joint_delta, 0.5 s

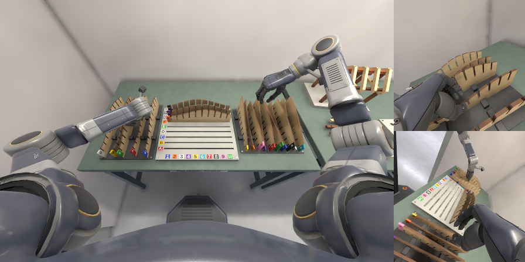R joints 46 77 -58 52 97 -103 -82, 544 -311 236, 0 0 -100, 0 100 0, 16, tips 15 32 124, 24 62 125, 6 63 125, -9 40 66, -22 39 59. L joints 48 69 -101 86 29 -90 139, 555 327 86, 35 -3 -94, -8 -100 0, 16, tips 15 -31 124, 21 -62 125, 4 -62 126, -13 -63 122, -28 -65 109. Torso joints 672. Base. Head 0 57. Camera 104 0 663, 54 0 -84, 0 -100 0

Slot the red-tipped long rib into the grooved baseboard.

R500500500500500500500501t500499499i500500500m500500500r500500501l500500501 L496479487484477520509499t500500500m500500500r500500499l500501500 B500500500
